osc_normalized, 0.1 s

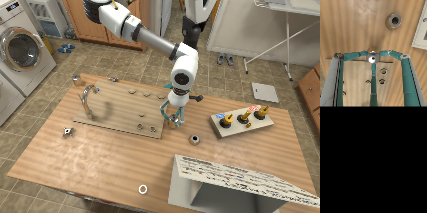R 424 -458 60, 0 0 -100, 32 -95 0, 41, tips 0 -28 199, 23 13 199, -22 13 199. Base. Camera 699 -757 698, -47 36 -81, 55 83 5

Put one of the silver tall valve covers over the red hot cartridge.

[0.000, 0.000, 0.008, 0.000, 0.000, 0.000, 0.70, 0.000, 0.000, 0.000, 0.000, 0.000, 0.000, 0.000, 0.000, 0.000, 0.000, 0.000, 0.000]
